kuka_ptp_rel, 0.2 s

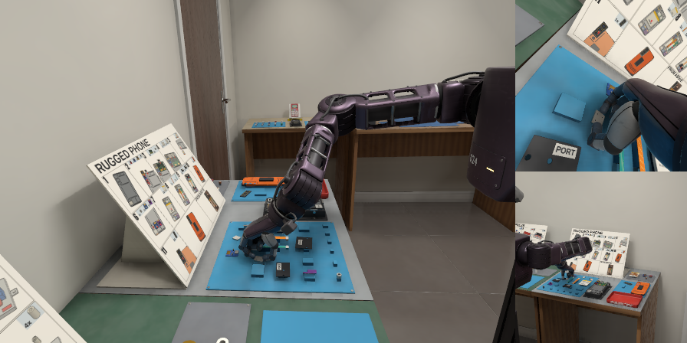R joints 86 9 -115 86 48 -69 105, 552 34 0, 0 0 -100, 98 -18 0, 8, tips 14 23 91, 15 52 92, 5 36 58, -8 34 52, -18 34 47. Torso joints 617. Base. Camera 432 606 411, 18 -93 -32, -98 -18 -4

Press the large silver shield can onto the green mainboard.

PTP_REL {A1 0.31, A2 0.24, A3 0.13, A4 0.46, A5 0.18, A6 -0.21, A7 -0.04}
GRIP(5.4)
